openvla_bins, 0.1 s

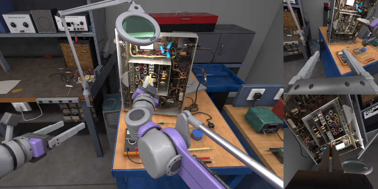R 30 -57 578, 14 -57 81, -85 -49 -20, 7. L -233 101 473, 35 -20 92, 93 -1 -36, 80. Camera 1533, 0 -81 -58

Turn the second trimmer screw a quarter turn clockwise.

128 128 128 124 145 104 1 128 128 128 128 128 128 255
